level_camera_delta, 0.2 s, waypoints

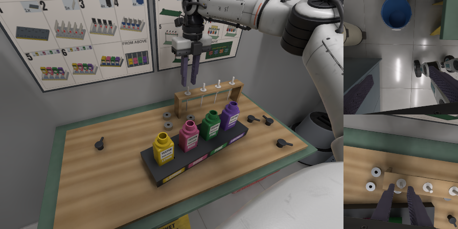R 67 322 556, 0 100 0, 93 0 37, 30. L -400 409 -122, 0 100 0, 85 0 53, 128. Base. Head -32 42. Camera 507, 0 67 75, 100 0 0

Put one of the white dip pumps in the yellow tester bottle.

R500519502 L500500500 B500500500
